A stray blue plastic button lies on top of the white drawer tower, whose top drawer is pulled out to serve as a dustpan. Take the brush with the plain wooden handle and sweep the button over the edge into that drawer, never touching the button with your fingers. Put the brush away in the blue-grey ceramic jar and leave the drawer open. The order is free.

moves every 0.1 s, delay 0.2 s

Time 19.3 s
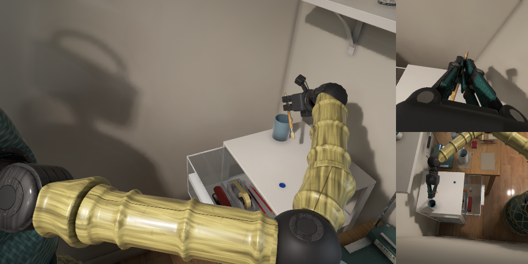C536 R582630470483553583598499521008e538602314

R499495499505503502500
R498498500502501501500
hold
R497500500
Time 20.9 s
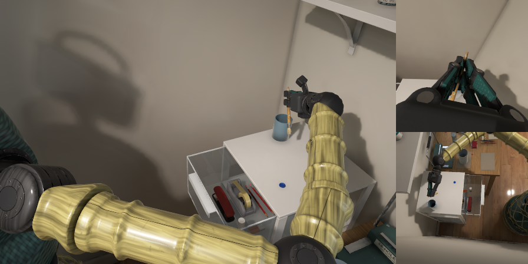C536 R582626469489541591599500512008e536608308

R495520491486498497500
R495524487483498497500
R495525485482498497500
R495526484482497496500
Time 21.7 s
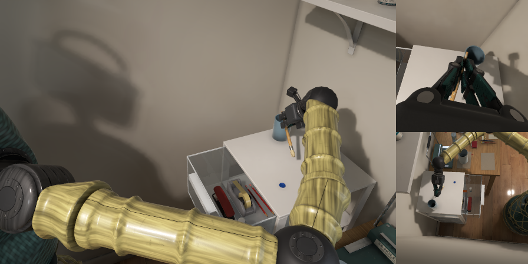C536 R578646457489578562598498519008e537605311

R496529481481497497500
R495529483482497496500
R494527487484498496500
R494521492488499498500
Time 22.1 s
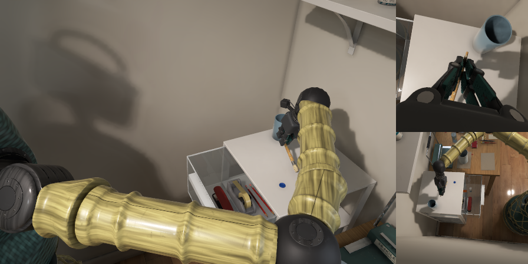C536 R577657450491591541597499523008e538602314

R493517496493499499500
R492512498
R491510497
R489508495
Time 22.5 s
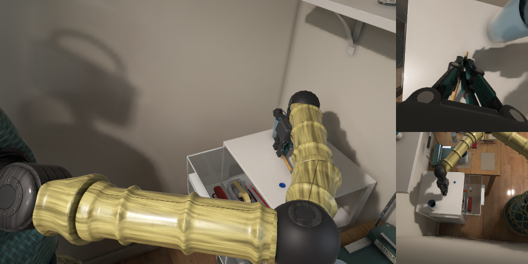C536 R574666447493596527597500525008e539600318

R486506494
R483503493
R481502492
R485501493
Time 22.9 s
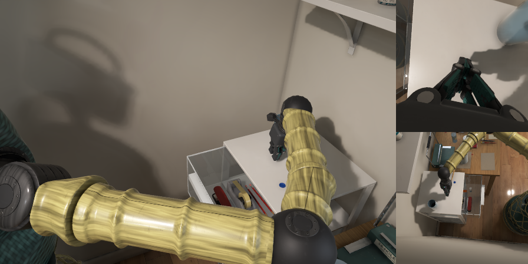C536 R569668445493596527597500525000e538602315

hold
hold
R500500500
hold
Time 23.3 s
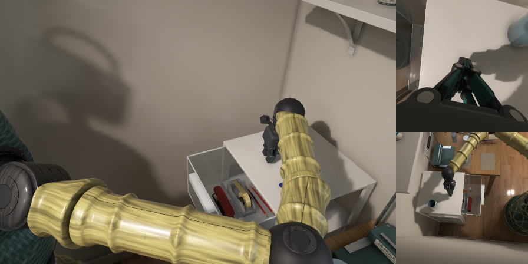C536 R564668443493596527597500525000e537606311

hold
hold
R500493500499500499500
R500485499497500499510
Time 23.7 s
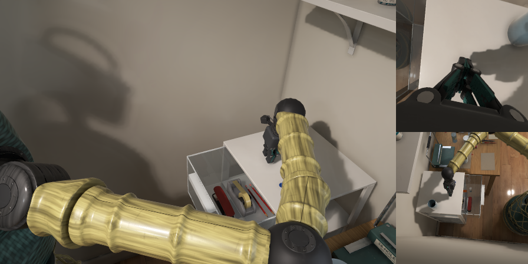C536 R564669443493596527597500525000e537606311

R504475496494500499500
R509468492492500498526
R516464486491500497500
R522464481490500497527
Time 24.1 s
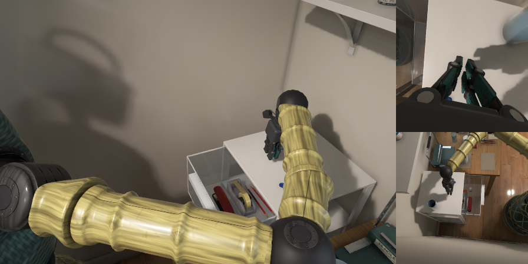C536 R566661441494598521597500525013e537604312

R525465479490500497500
R525466481490500497517
R519473484491500498500
R513479488493500498500
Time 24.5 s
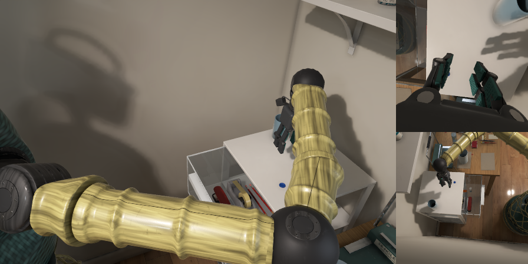C536 R576646433498600508597500525052e538599314

R507489493
R502495498
hold
hold
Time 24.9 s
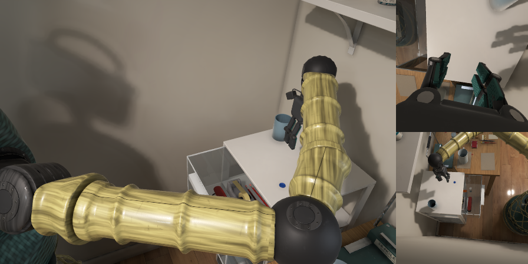C536 R582639428500600501597500525059e538595316

hold
hold
R499500500
R500500500
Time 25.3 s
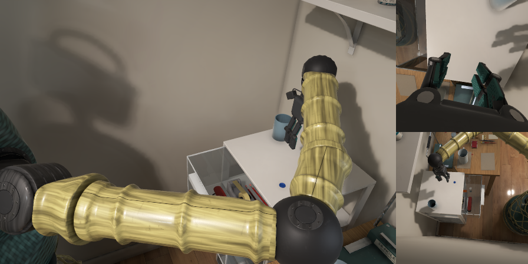C536 R582639428500600501597500525059e538595317

hold
hold
hold
R499501494500497500500
R499504485500494500500
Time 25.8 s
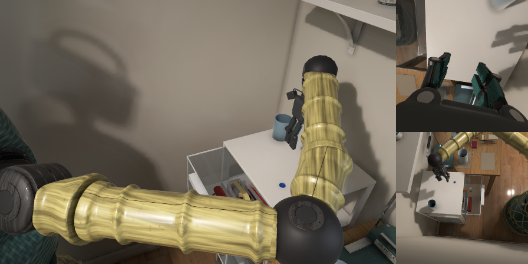C536 R582639428500600500597500525059e538595317

R500509474501490500500
R502512465502486500500
R503515457503484501500
R504516454503483501500
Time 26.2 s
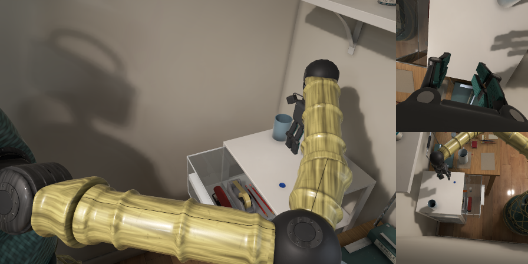C536 R582641420500600502593499536059e536606307

R504519454502482501500
R504521454501482501497
R503524455501482501500
R501526456502483501496
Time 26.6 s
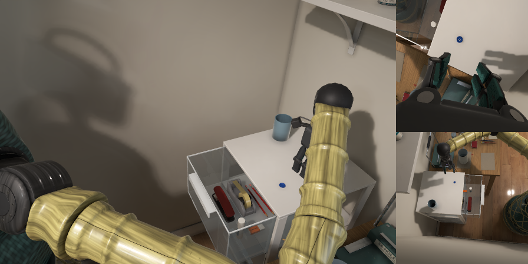C536 R583647403498600506582498557059e531624297

R500528458502483501500
R499528461501484500500
R498523470500488500500e483515480
R496515479500491500500e488500481
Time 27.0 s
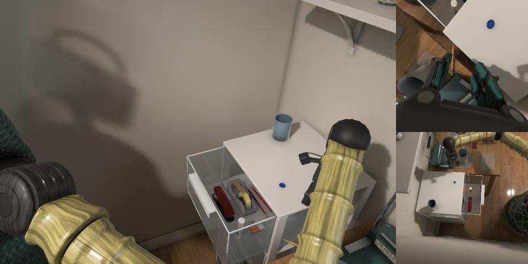C536 R585659383495599509565497576052e522643286

R495506489499494500500e494493487
R495500497499498500497e498492493
R495497502
hold
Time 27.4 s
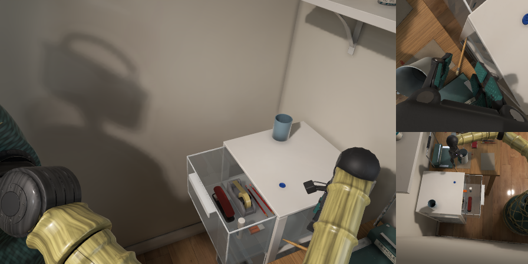C536 R585667372493599509553496585052e516647279

hold
hold
hold
R499500501
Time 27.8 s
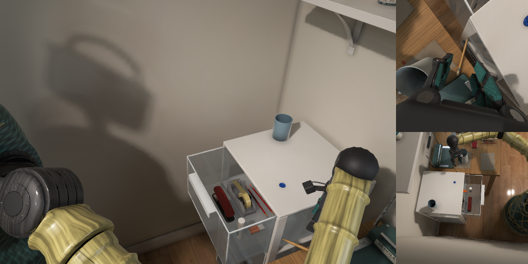C536 R585667372493599508553497585049e516645278

hold
hold
hold
hold
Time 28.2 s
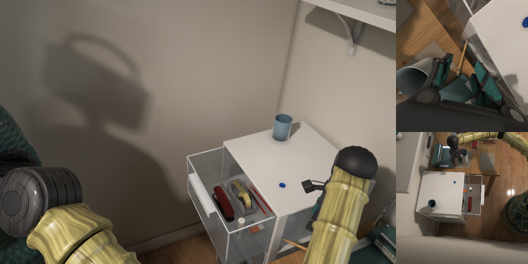C536 R584666372493599508553497585049e516645278

R502502500
hold
R501502500
hold
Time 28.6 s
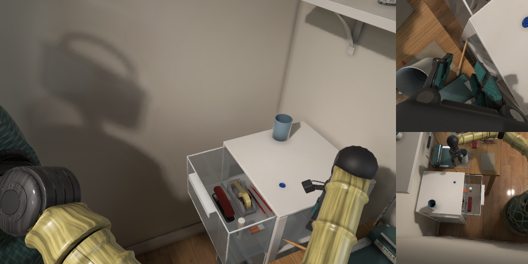C536 R585667373493599508553497585049e516645278

hold
R501508500500500499496e499494496
R503516500499499497487e498489492
R505525500498499495500e498493494
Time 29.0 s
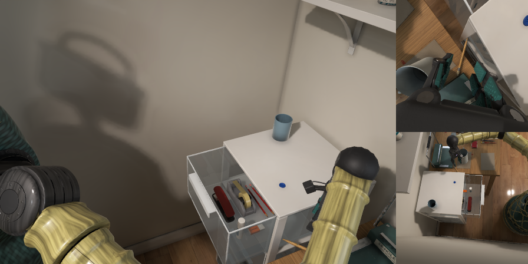C536 R585667372493599508553497585049e516645278

R507533500498499494494
R506537500499499495500
R505537500499499496500
R503535500
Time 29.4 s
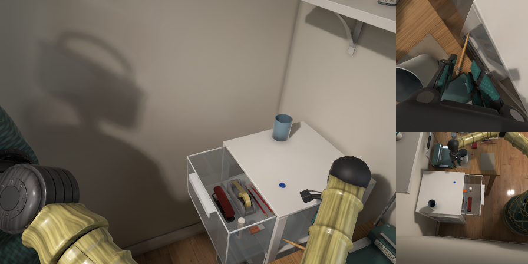C536 R588677372499600506552496586030e515642275

R501533501500500499497
R500530501
R499526501
R499521501
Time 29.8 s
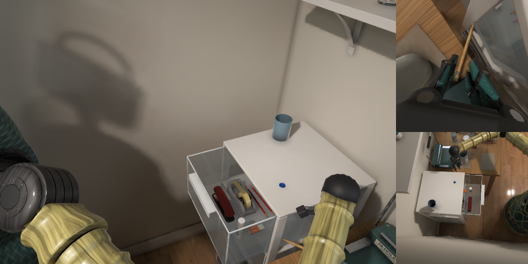C536 R590695372502600504551495586027e514644274

R499515502
R499513501
R499511501
R498508501
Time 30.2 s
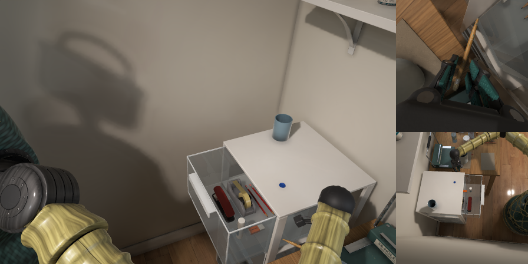C536 R590703372502600505551495586027e514644274

R498507501
hold
hold
R499505501501500501493
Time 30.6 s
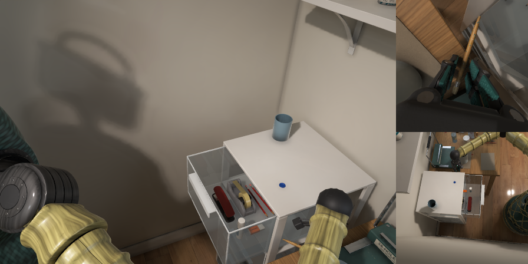C536 R590705372503600504551495586027e514643274

R500504501501500501473
hold
hold
hold
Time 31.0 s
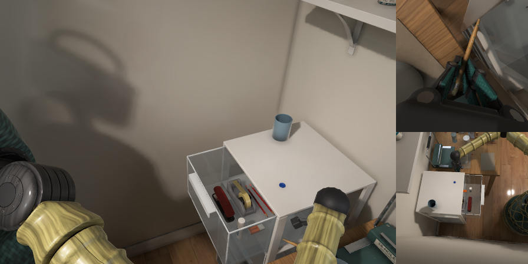C536 R589705373503600504550495586010e514643275

hold
hold
R500494499
R500485498
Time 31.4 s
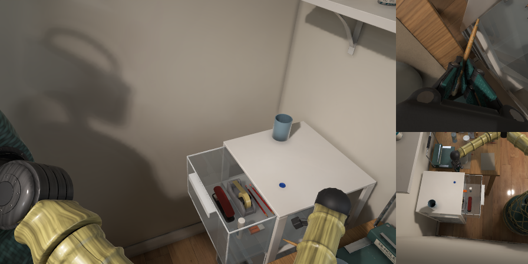C536 R589705373503600504551495586010e514644275

R500475498499500501500
R501467498498500501500
R503460497498500501500
R504454495497500501500
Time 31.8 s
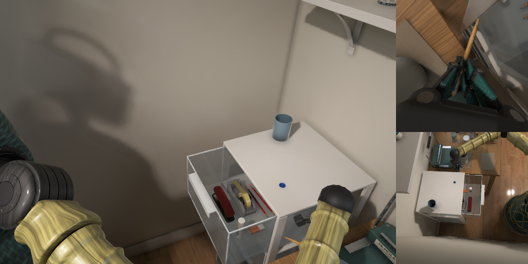C536 R590698372502600504551495586010e515642275

R503451496
R501450499498502501500
R498449506498505501500
R495451516498507500500
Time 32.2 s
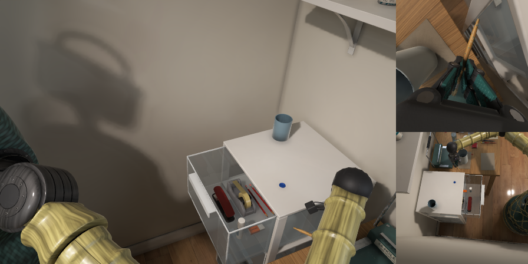C536 R593682369501600502551498586010e516640276

R490467534499511499500
R485484549499516500500
R484494556499518500500
R485498556500518500500
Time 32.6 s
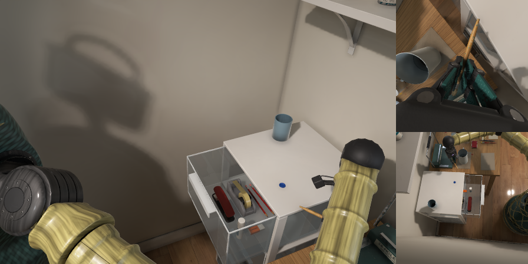C536 R593665376500600501560500580010e522634282

R485500555501518500500
R486501554501517500500
R487502555501518500500
R488502555501518500500
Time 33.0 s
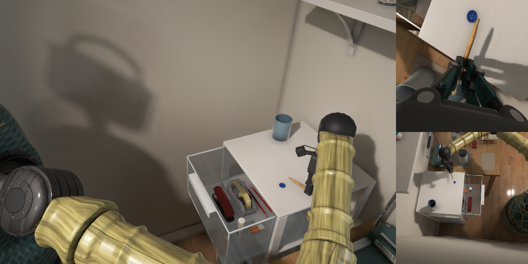C536 R587664402500600499582501558010e533617299

R488503553501517500500
R489505549501516500500
R492512538502512500500
R494519524502507500500
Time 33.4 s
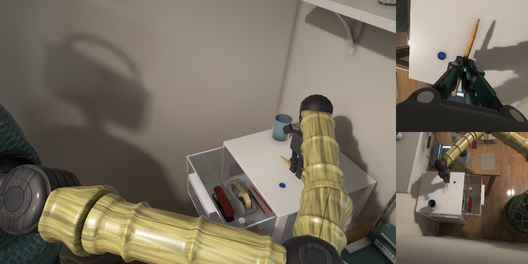C536 R582664423500600499593501537010e538605312

R498520510501503500500
R501517502
R503513499
R504508498
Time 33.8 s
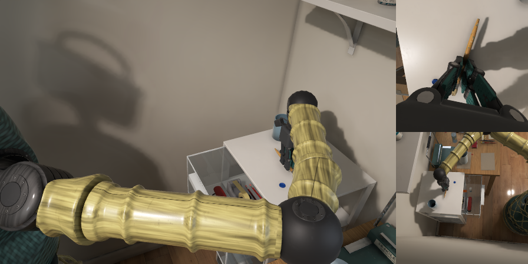C536 R579670435501600499597500526010e540599322

R504505498
hold
hold
R502502499
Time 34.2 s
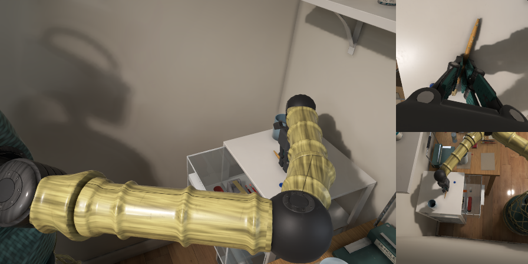C536 R579673435500600500597500526010e540600322

R501502500500500500517
hold
R499501500
hold
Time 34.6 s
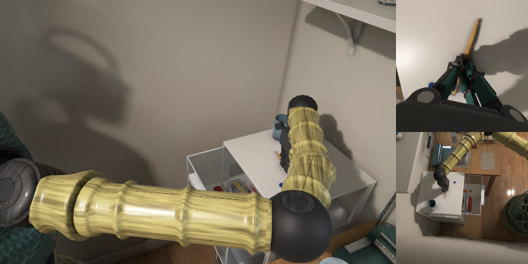C536 R580673435500600500597500525014e540600322

R498501501
R497499506
R495498513
R493498520
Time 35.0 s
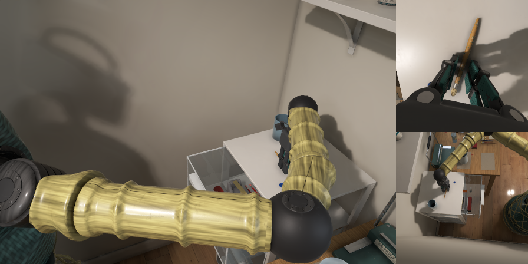C536 R580673435500600500597500525026e540600322

R492498524
R492499522
R493501517
R495502510
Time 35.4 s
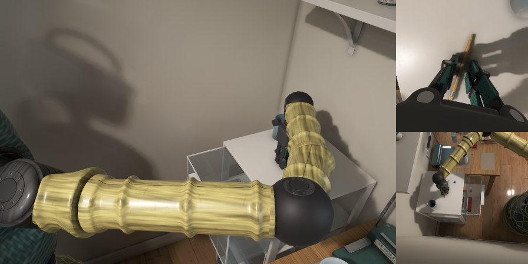C536 R578673443500600500597500525027e541595331

R497503505
R498503502
hold
hold
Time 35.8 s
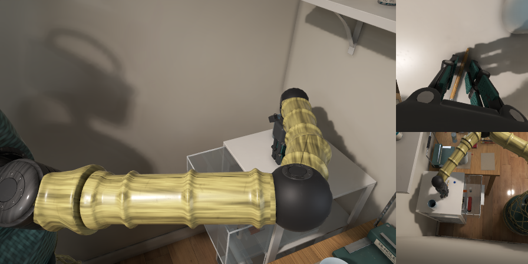C536 R577673447500600500597500525027e541594334

hold
R502503499500501500473
hold
hold
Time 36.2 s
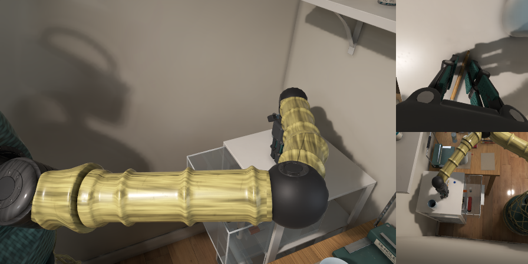C536 R576673447500600500597500526027e541594334

R500503499
hold
hold
R499499499503500501500
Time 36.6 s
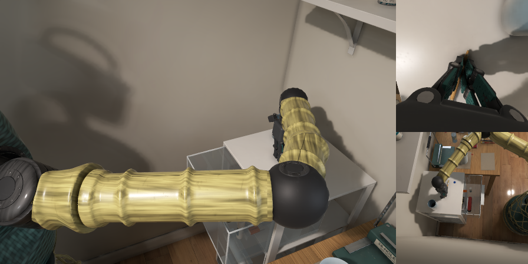C536 R576673447500600500597500525008e541594334

R498496498506500501500
R497490496510500502500
R495486495512500503500
R494488495511500503500
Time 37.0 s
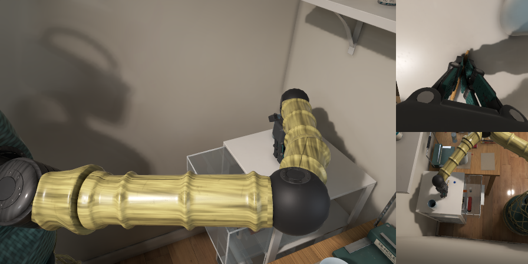C536 R576672447499600505597500525008e541595331

R492492495508500503500
R490497496504500502500
R486500496
R482501494501500500500
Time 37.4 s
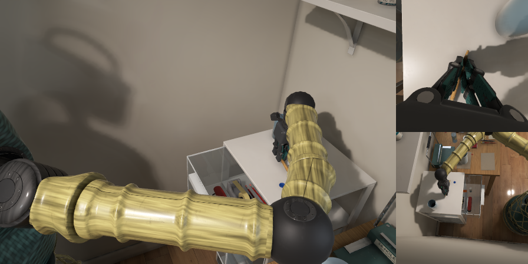C536 R573668445495598519597500525008e539602319

R479500493
R477499492
R477499493
R478499492501500501500
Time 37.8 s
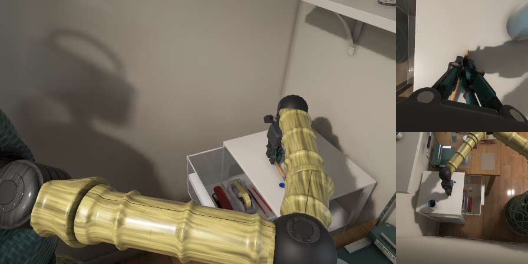C536 R565669441495598520597500525008e538605313

R478499492
R478500492
R479500493
R479500492500500500500
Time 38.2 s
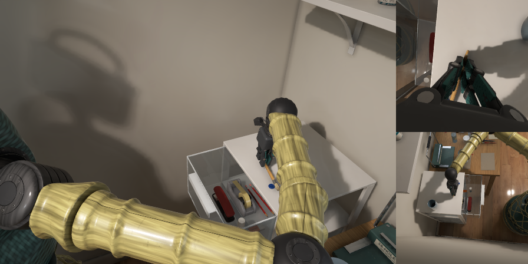C536 R557668438495598522597500525008e537609309

R479500492
R479501491
R480500491
R482496492
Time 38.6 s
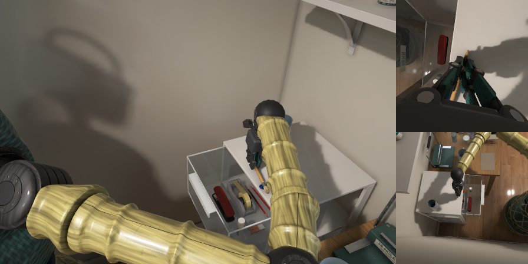C536 R546668434495597522597499525008e534614302

R484491492
R489487495
R493485498
R496490500
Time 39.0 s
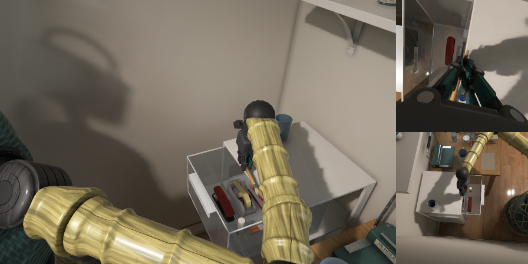C536 R540665431495597522597500525008e533617299

R498496500500500500500
hold
hold
hold
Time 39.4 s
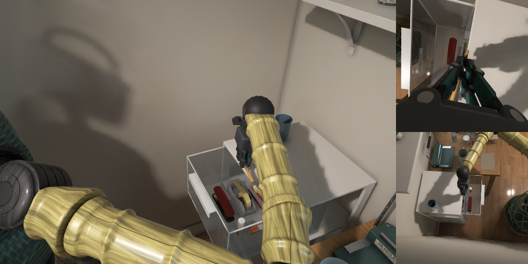C536 R539662431494597522597500525008e533617299

hold
hold
R498498500
hold
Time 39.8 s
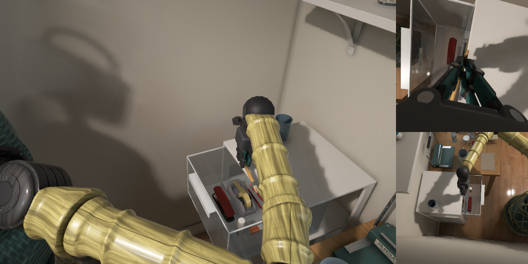C536 R539662431494597522597500525008e533617299

hold
hold
R504500505500498500500
R508501510501496500500
